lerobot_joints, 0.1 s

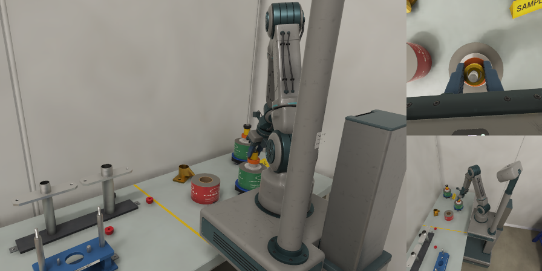R joints 29 24 -12 136 94 17 59, 411 -235 176, 41 -7 -91, -17 -99 0, 30. Torso joints 609. Base. Camera -399 641 654, 76 -57 -33, -59 -81 4
{"j1.pos": 29.1, "j2.pos": 23.8, "j3.pos": -12.4, "j4.pos": 136.4, "j5.pos": 93.8, "j6.pos": 17.0, "j7.pos": 59.3, "grip.pos": 28, "t1.pos": 609.2, "forward.pos": 0.0, "left.pos": 0.0, "turn_left.pos": 0.0}

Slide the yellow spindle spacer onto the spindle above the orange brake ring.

{"j1.pos": 29.8, "j2.pos": 24.3, "j3.pos": -11.7, "j4.pos": 136.1, "j5.pos": 93.6, "j6.pos": 16.8, "j7.pos": 59.4, "grip.pos": 14, "t1.pos": 608.2, "forward.pos": -0.1, "left.pos": 0.0, "turn_left.pos": 0.0}
